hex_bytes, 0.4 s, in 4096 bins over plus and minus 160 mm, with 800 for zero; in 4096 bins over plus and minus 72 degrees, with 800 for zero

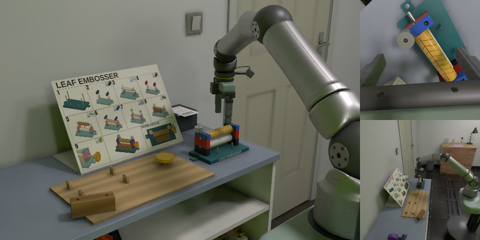R 150 452 1408, 0 100 0, 19 0 -98, 110. Base. Camera 576, 0 32 95, 100 0 0

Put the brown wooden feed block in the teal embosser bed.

39DB8F7DA8077FB5DB000800800800
